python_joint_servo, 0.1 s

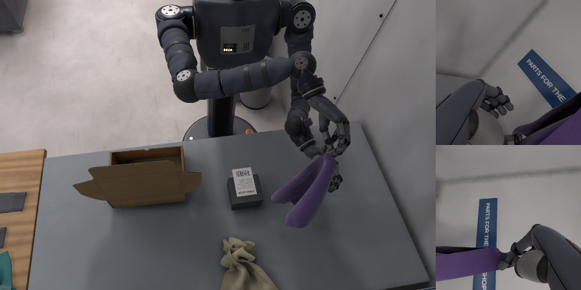R joints 98 -2 -71 78 34 -76 11, 639 134 491, 71 -27 -65, 53 81 24, 0, tips 10 64 116, 21 44 123, 4 72 127, -13 68 122, -28 83 110. L joints 22 11 -23 107 -37 -62 131, 666 192 286, 94 -30 -17, -31 -95 0, 35, tips 15 -22 124, 21 -72 125, 4 -72 125, -13 -73 121, -28 -74 109. Torso joints 798. Base. Camera 986 -212 1196, -49 9 -87, 14 99 3
right.servo_j([1.702, -0.041, -1.237, 1.369, 0.588, -1.334, 0.189])
right.gripper.move(0.000)
right.move_thumb(0.010, 0.064, 0.116)
right.move_index(0.021, 0.044, 0.123)
right.move_middle(0.004, 0.072, 0.127)
right.move_ring(-0.013, 0.068, 0.122)
right.move_little(-0.028, 0.083, 0.110)
left.servo_j([0.391, 0.199, -0.403, 1.874, -0.639, -1.089, 2.282])
left.gripper.move(0.035)
left.move_thumb(0.015, -0.022, 0.124)
left.move_index(0.021, -0.072, 0.125)
left.move_middle(0.004, -0.072, 0.125)
left.move_ring(-0.013, -0.073, 0.121)
left.move_little(-0.028, -0.074, 0.109)
torso.move(0.798)
base.move(0.000, 0.000, 0.000)

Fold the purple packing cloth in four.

right.servo_j([1.701, -0.041, -1.237, 1.369, 0.588, -1.334, 0.190])
right.move_thumb(0.020, 0.079, 0.107)
right.move_index(0.019, 0.032, 0.117)
right.move_middle(0.004, 0.065, 0.125)
left.servo_j([0.421, 0.209, -0.414, 1.836, -0.629, -1.083, 2.303])
left.move_middle(0.004, -0.073, 0.125)
left.move_little(-0.027, -0.075, 0.109)
